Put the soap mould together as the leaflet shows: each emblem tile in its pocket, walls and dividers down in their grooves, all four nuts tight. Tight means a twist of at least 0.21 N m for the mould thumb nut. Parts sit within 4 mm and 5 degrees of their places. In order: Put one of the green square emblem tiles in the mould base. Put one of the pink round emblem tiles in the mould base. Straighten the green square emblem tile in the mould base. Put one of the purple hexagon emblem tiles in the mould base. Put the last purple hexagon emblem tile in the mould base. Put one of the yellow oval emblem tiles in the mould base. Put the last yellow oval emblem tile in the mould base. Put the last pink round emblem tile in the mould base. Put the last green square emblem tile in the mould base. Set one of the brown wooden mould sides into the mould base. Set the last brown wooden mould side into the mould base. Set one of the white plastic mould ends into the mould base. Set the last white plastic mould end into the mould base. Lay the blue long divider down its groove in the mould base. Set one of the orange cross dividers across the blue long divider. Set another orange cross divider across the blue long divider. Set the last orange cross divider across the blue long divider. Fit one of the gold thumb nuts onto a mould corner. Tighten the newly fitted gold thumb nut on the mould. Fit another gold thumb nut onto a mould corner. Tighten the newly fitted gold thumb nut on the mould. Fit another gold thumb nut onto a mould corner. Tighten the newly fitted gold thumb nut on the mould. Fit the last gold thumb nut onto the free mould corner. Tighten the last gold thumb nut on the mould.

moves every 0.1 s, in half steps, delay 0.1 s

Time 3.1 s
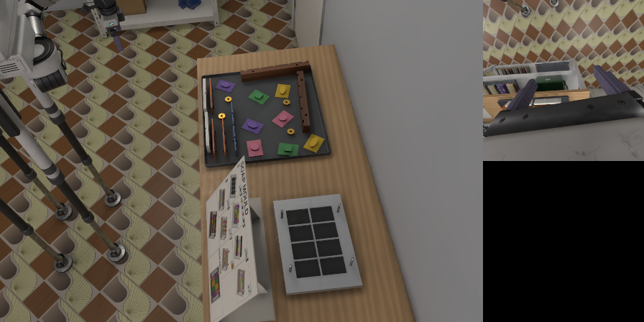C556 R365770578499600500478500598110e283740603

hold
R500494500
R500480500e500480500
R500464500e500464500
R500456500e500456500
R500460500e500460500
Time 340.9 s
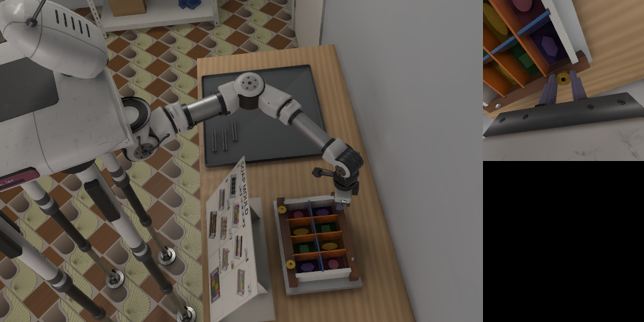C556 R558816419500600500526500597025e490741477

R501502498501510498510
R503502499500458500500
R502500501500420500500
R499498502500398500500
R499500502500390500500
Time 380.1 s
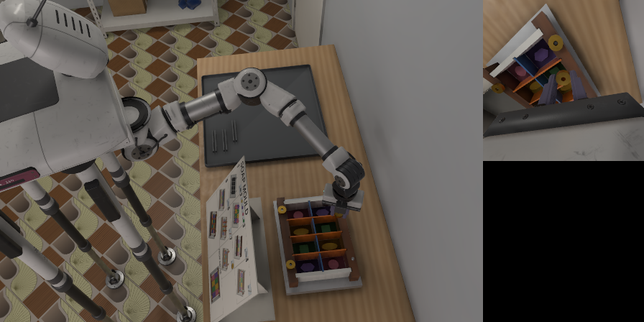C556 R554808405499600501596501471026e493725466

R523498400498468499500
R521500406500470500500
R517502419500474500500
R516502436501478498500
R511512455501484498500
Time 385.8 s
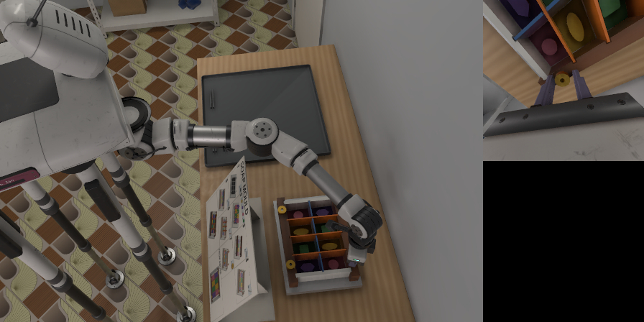C556 R562817373499600500526500597035e499745436

R501498498498390499500
R501498498498388499500
R500500500499388502500
R500500500499390502500
R502500501500390500500
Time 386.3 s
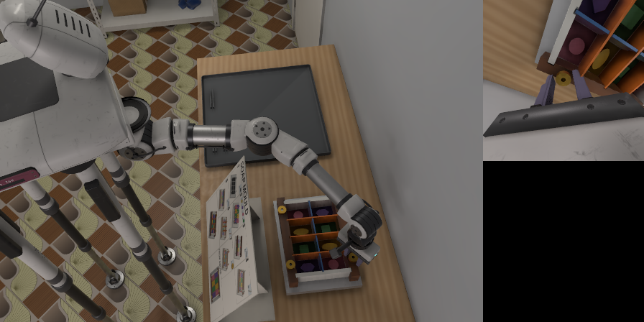C556 R562817372500600499424500565035e499744436

R500500500498390499500
R500500500498388499500
R500500500500388500500
R500500500499390502500e498484495
R500500500497390501500
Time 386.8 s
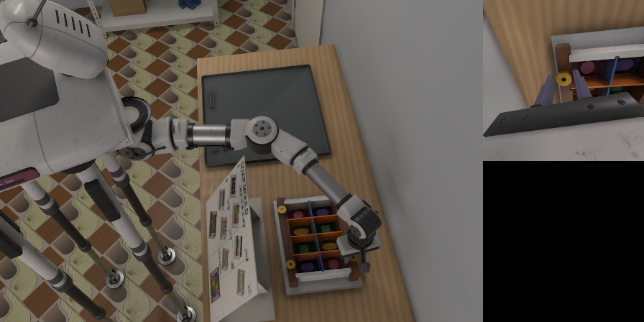C556 R562817372501600500405500468035e499743436

R502498501498390499500
R500500500500390500500
R500500500500390500500
R500500500500388500500
R500500500497388501500
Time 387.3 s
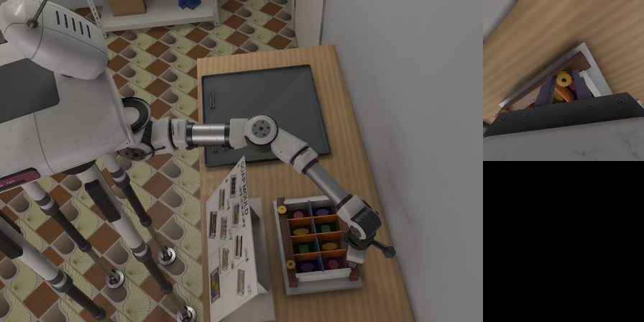C556 R562817373501600501478501402035e499740435

R500500500497390501500
R500500500500390500500
R498500499500390500500
R500500500500390500500
R500500500499388502500
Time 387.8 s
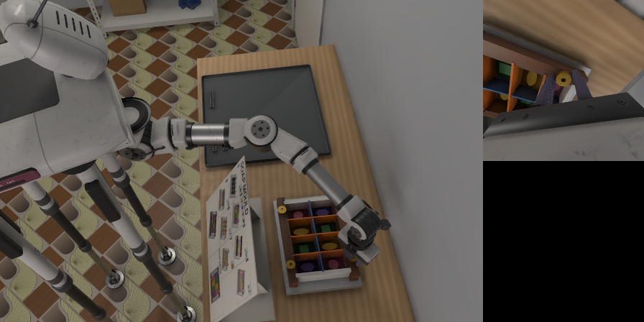C556 R562817373500600501573500431035e499738434

R500500500497388501500
R500500500500390500500
R500498500500392500483
R498500499500408500500
R498500499498428499500
